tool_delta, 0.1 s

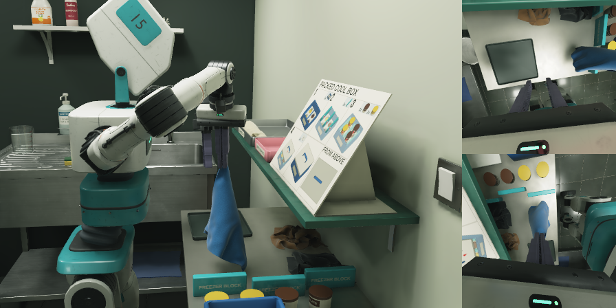R -18 318 1190, 3 98 18, -99 0 14, 2. L -76 398 1477, 5 99 -16, 17 -17 -97, 39. Base. Camera 673, 0 24 97, 100 -1 0

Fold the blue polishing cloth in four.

R481500486501503505498 L501479516491497502505 B500500500
